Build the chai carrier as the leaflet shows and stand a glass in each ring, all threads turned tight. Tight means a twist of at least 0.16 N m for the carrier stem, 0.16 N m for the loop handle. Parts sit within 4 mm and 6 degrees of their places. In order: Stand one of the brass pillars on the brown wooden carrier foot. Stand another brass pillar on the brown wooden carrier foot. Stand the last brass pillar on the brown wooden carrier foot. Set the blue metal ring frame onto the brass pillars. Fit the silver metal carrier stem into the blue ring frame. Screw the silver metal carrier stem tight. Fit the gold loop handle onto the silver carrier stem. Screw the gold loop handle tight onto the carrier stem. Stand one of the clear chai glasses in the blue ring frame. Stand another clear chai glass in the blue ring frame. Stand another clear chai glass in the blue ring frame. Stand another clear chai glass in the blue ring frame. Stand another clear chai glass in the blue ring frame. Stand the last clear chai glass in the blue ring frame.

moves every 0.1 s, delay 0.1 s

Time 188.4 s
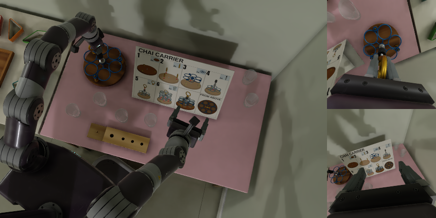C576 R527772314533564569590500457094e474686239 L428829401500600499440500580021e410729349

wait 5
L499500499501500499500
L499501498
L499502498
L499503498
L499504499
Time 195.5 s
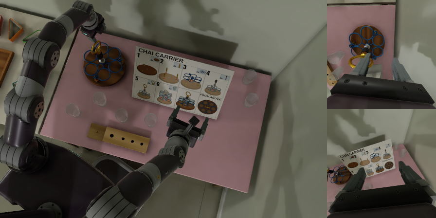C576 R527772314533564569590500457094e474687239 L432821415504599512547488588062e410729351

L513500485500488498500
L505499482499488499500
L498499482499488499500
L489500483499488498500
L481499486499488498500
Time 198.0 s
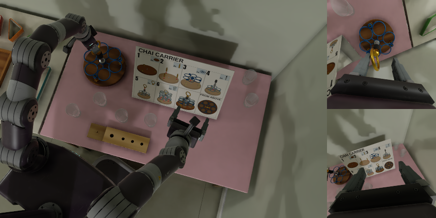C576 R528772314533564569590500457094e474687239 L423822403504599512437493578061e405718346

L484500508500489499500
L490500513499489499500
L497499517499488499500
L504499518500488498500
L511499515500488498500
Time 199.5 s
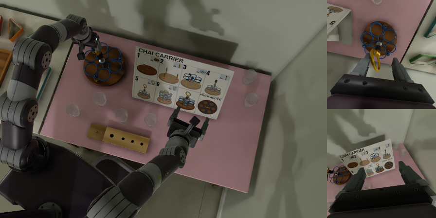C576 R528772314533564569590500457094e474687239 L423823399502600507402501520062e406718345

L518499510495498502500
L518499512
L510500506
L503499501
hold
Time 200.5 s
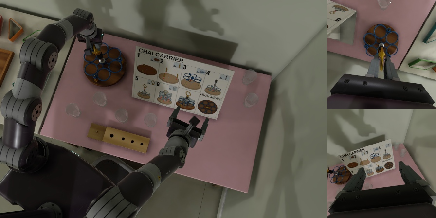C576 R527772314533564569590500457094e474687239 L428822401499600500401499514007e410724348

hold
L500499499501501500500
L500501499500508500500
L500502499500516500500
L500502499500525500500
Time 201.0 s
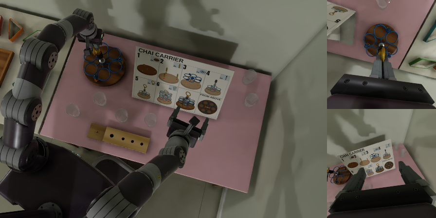C576 R527772314533564569590500457094e474687239 L428822401499600500402499519008e410724348

L500502499500533500500
L500502499500537500500
L500502499500536500500
L500502499500529500500
L500502499500522500500
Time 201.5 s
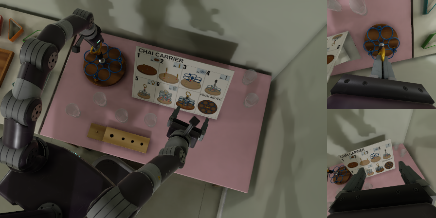C576 R527772314533564570590500457094e474687239 L428823401500600500428500570008e410724348

L500502499500513500500
hold
hold
L500501499500501500534
L500499499
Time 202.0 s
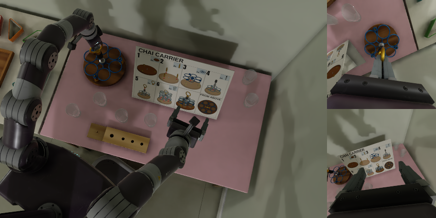C576 R527772314533564569590500457094e474687239 L428823401500600500442500582008e410724348

hold
L499498499500500500500
hold
hold
hold
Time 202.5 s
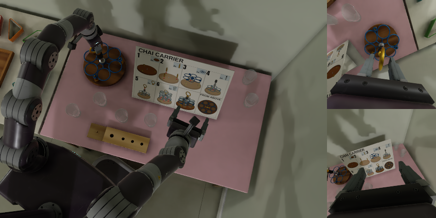C576 R527772314533564569590500457094e474687239 L428823401499600500442500582042e410724348

L500499499
L500497499
L500489499
L499481498
L496480494500497500500
L492483490499494501503
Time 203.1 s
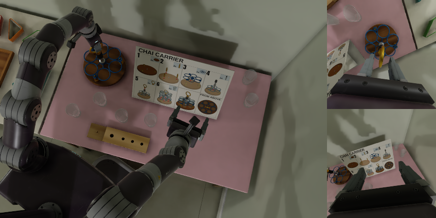C576 R527772314533564569590500457094e474687239 L428818401500600500443500582042e409721347

L486490485498490503500
L481497480497487504503
L480501478496485504500
L481502477495484504500
L485503476495483504500
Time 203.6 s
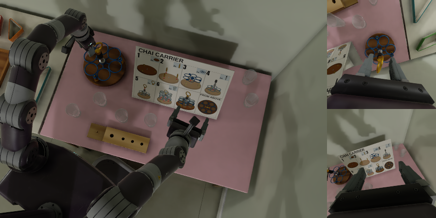C576 R527772314533564569590500457094e474687239 L420814393495600496427499568046e406714343

L490504475495483503504
L496506475495484503500
L500507475495484503500
L504507475495484502500
L506508475494484502504
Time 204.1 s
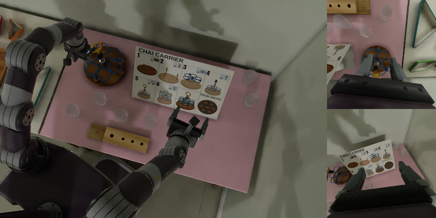C576 R527772314533564569590500457094e474687239 L416818380492599485409499542050e405712341

L508509475494483502500
L510509475494483501500
L512509475494484500500
L514510474494484500503
L516510475495484500500
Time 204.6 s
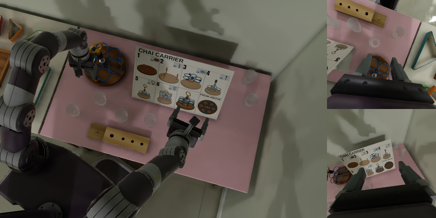C576 R527772314533564569590500457094e474687239 L421823366496596472401500512054e408714341

L516510476495484500500
L517510476494484499500
L518510476494483498504
L519510477494483498500
L520510478495484498500
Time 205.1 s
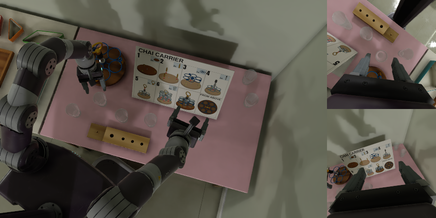C576 R528772314533564569590500457094e474687239 L431829353507592463402499480061e412717340

L521510480495484497500
L521510480495483497504
L522509482495483497500
L523509483495484496500
L524509484496484496500e508508501
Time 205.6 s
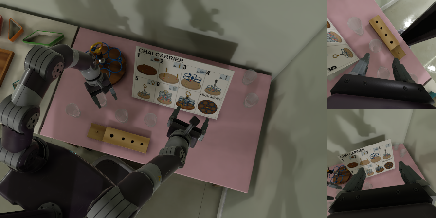C576 R528772314533564569590500457094e474687239 L443835343523588458413499450065e416721340

L524509486496483496503e508508500
L525508487496483495500e508510498
L526508488496484494500e509511498
L526508489497484494500
L527508491497483495504
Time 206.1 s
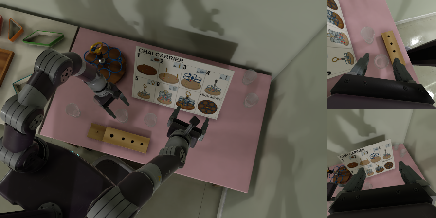C576 R528772314533564569590500457094e474687239 L456840335542582461433499426068e421726339

L528508492497483495500
L528507493498484494500
L529507495498484494500
L529507495498484494503
L527506496499485494500
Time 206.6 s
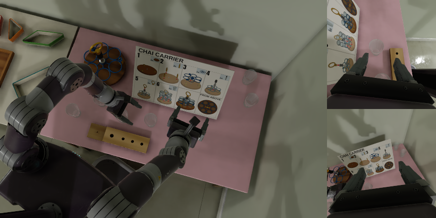C576 R528772314533564569590500457094e474687239 L472845331559576473459499409072e428733335

L524505498500486494500
L518503499500490495500
L511501499500494497500
L506500499501496498500
L504500499501497499500
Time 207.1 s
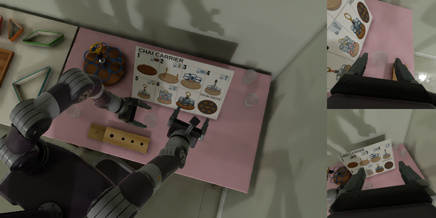C576 R528772314533564569590500457094e474687239 L483848329569571485479500402075e434739329

L503500500
hold
L500499499500500499500
hold
hold
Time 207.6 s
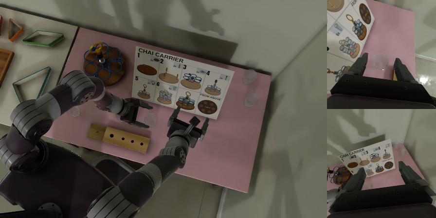C576 R528772314533564569590500457094e474687239 L485849329571570488482501402075e435740328

hold
L502506499500500500497
L504514499
L506518499500500500496
L506518498
L504515498
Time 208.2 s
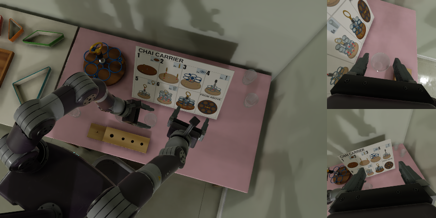C576 R528772314533564569590500457094e474687239 L487854329571570487482500402070e437745328

L502512499
L501506499
L500501500
hold
hold
